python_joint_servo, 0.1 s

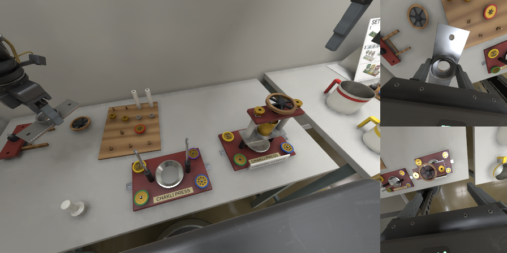R joints -1 147 19 108 -80 58 124, 358 -427 409, 0 0 -100, 0 -100 0, 110. L joints 129 36 -124 103 -74 28 -67, 521 310 205, 0 0 -100, -62 -78 0, 58. Torso joints 667. Base. Camera 125 -18 537, 61 -15 -78, -24 -97 0
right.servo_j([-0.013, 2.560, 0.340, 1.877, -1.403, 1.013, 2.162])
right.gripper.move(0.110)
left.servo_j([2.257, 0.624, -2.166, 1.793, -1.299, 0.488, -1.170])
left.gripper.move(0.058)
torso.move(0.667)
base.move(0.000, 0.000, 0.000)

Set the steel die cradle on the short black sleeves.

right.servo_j([-0.012, 2.559, 0.338, 1.877, -1.403, 1.012, 2.160])
left.servo_j([2.290, 0.566, -2.087, 1.911, -1.291, 0.529, -1.138])
left.gripper.move(0.049)
